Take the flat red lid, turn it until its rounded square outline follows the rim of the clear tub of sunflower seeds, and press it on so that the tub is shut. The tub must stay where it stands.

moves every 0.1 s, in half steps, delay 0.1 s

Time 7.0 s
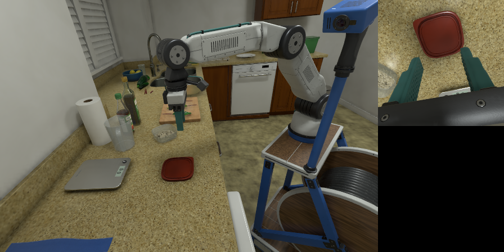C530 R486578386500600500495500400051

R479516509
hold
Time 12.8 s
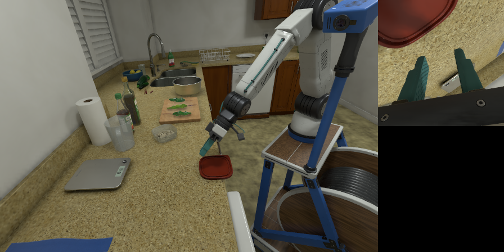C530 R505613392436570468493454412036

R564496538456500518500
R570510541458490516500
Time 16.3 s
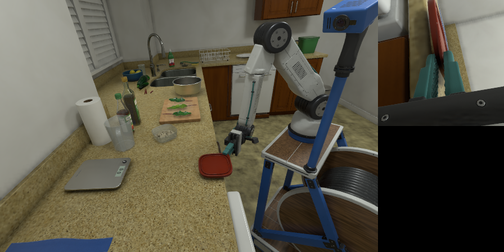C530 R528625401442500419500400500010

R460440534502520498500
R444444546501534494500
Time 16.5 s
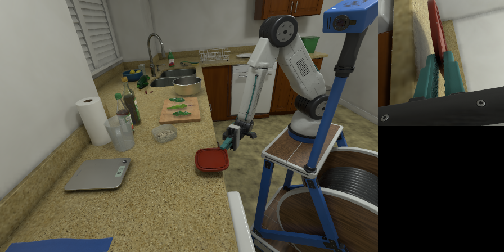C530 R525619404438501421499400499010

R433454556503540494500
R430464562505540493500
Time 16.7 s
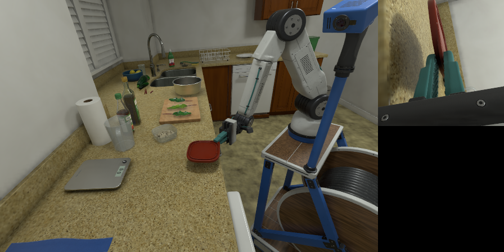C530 R518613409428503430497400499010

R426474567503540494500
R425480569503542494500
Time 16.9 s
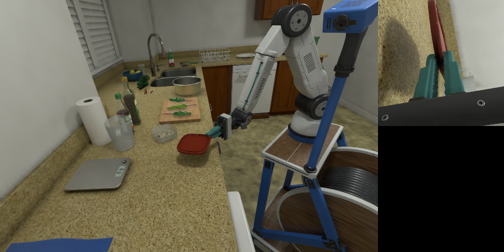C530 R510609416419506442494400498010

R425486569503542494500
R427490570503542494500
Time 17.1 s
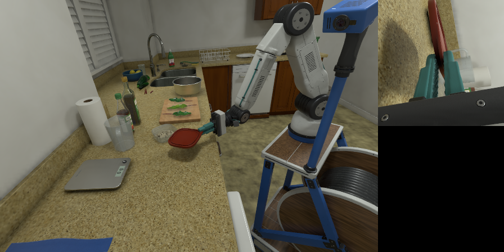C530 R501607424411509455491400498010

R427496572505542491500
R429500572505540491500
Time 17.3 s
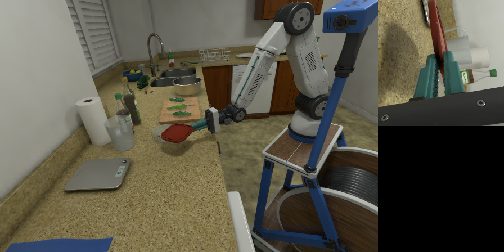C530 R493606431406511469488401498010

R436506567503538494500
R442510562503534495500
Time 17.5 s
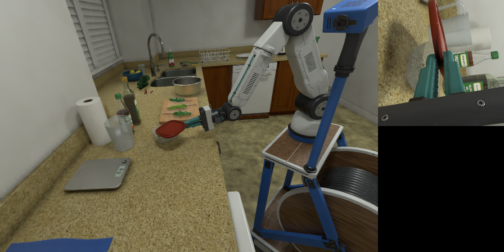C530 R486606439403515483485401499010

R450514551503526495500
R463514539502518498500
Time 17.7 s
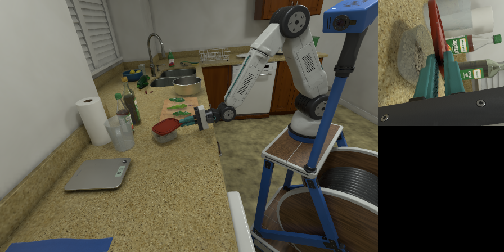C530 R479608446402516494484401500010

R475512524
R485508512
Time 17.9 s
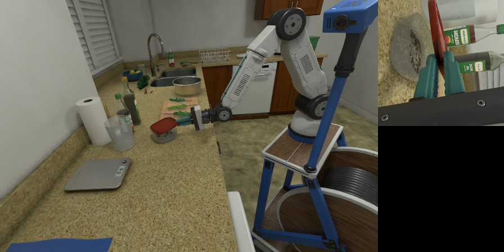C530 R476609449401517500483401500010

R495506505
hold
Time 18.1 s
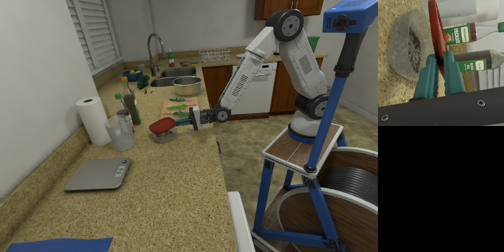C530 R475610450401517500483401500010

hold
R500506500
R500512500
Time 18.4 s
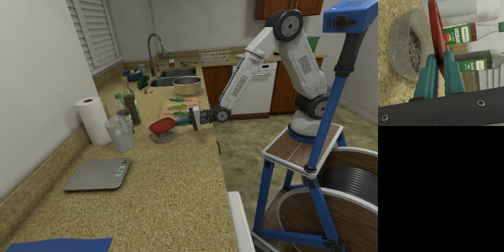C530 R474610450401517500483401500010

R500518500500500502500
R500518500
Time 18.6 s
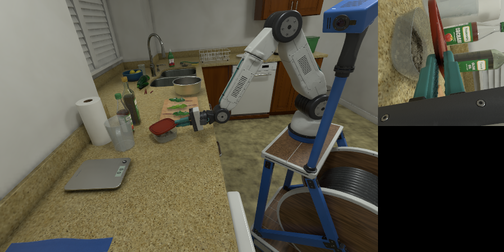C530 R474611450401517500483401500010

R502516500
R506508499500500502500
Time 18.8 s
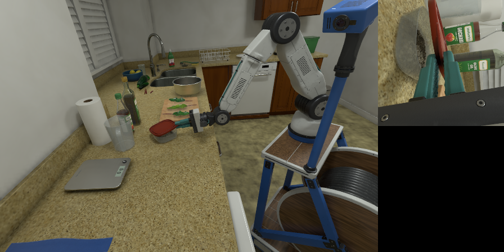C530 R474613450401516500484401500010

R508504499
R506502499500500500540
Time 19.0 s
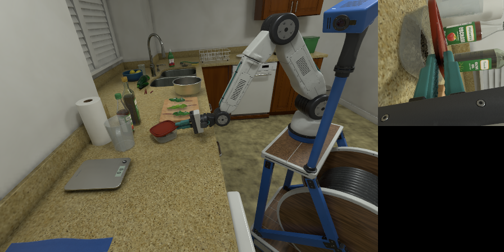C530 R475614450401516500484401500010

R504500499500500500540
R502500500500500500540
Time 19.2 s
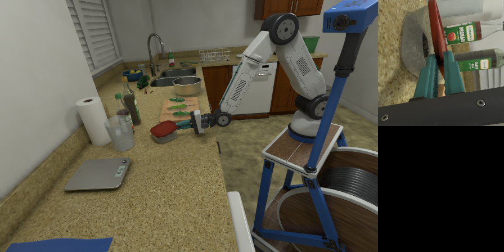C530 R476615450401516500484401500010

R500500500500500500540
R500498500500500500530
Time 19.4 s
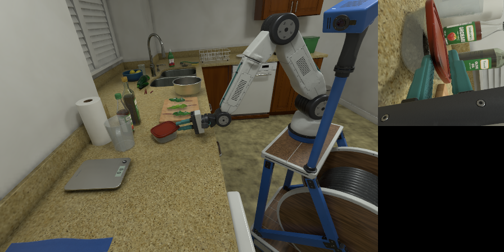C530 R476615450401516500484401500036

hold
R500500500
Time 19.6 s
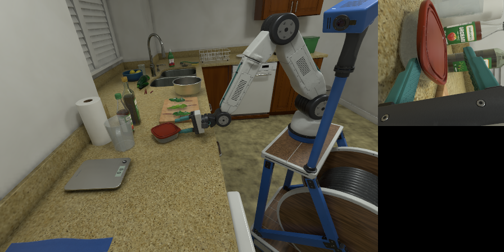C530 R476615450401516500484401500067

hold
R502500500
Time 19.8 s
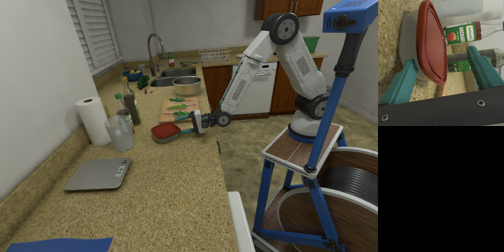C530 R476615450401516500484401500066

R514498500
R526492500499500496500
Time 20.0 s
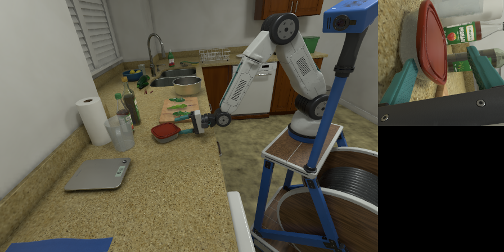C530 R476615450401516500484401500066

R528476500500500488500
R522464501501500480463
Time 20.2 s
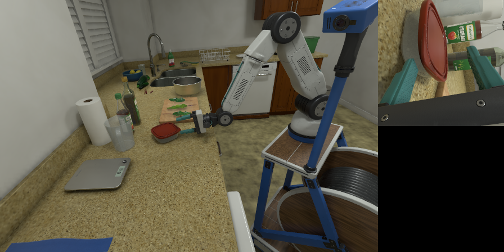C530 R479614450401517500483401500066

R497462505499500476500
R467468507499500476460
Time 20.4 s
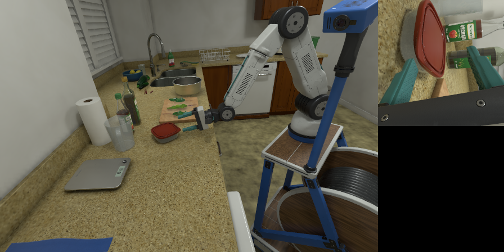C530 R481610450403524500476403500066

R446482505501500476460
R442496504501500476470
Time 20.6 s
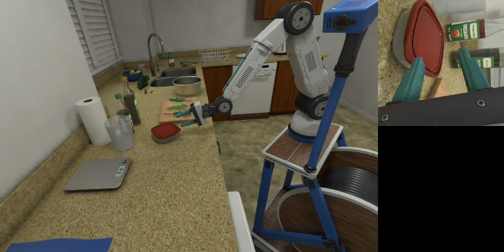C530 R478607451405533500467405500030

R440510506499500476500
R444516506499500478500
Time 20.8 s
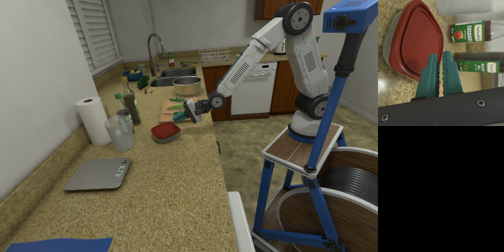C530 R471606451409541500459409500000

R452524504500500484500
R462526501501500490500
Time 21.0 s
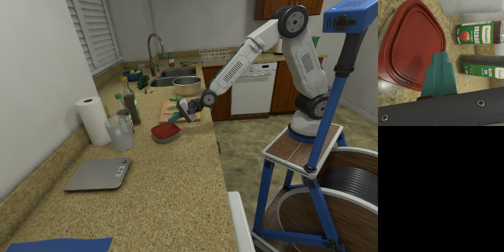C530 R465608452413549500451413500000

R472526502
R482524500
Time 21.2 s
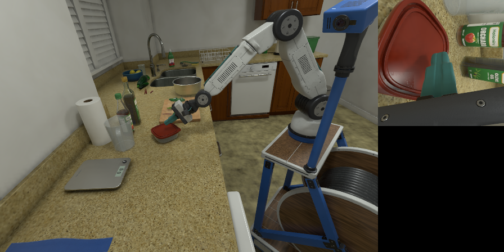C530 R460611452415553500447415500000

R490522501
R496520501
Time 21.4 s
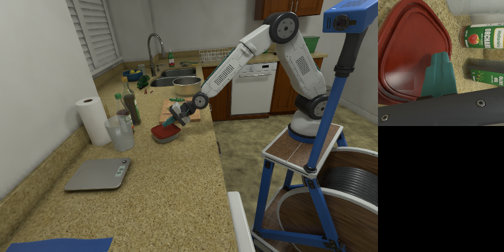C530 R458614452415553500447415500000

R498516500
R500514498
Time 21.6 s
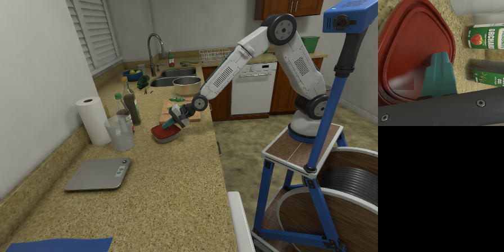C530 R458616452415553500447415500000

R500512500
R502518500
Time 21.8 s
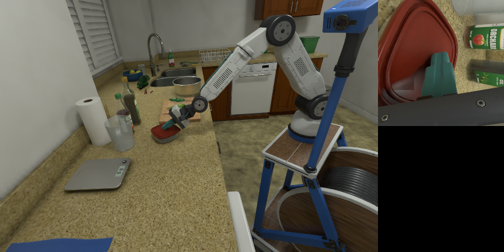C530 R457617452415553500447415500000

R502522500
R502524500
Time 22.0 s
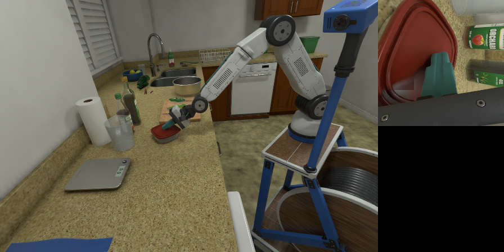C530 R457617452414552500448414500000

hold
hold
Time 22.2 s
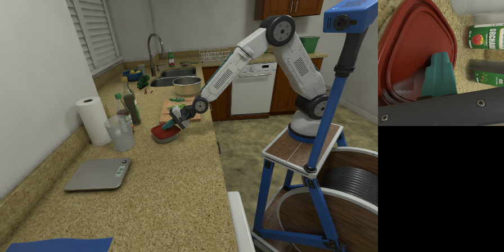C530 R457617452414551500449414500000

hold
R502510500
R504496499
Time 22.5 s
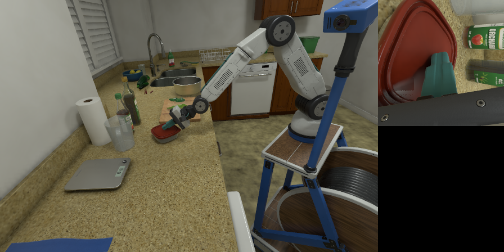C530 R457617452414551500449414500000

R512466498
R522436499500500498540
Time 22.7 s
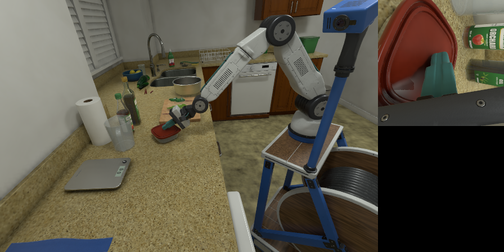C530 R458617452415552500448415500000

R534426499
R544430500500500498540
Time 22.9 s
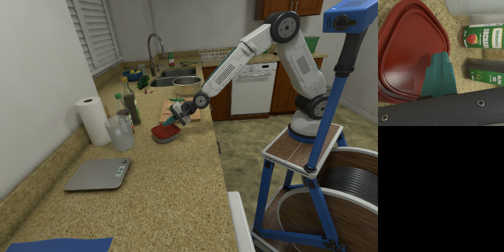C530 R460610452415553500447415500000

R554436499500500500540
R559442500500500500540
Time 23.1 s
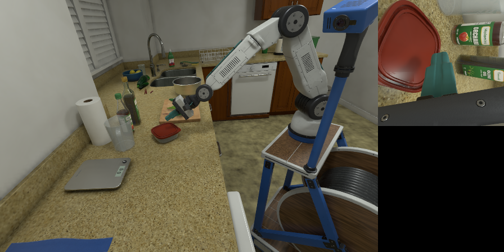C530 R465602452415553500447415500000

R559450500500500500540
R557458500500500500540
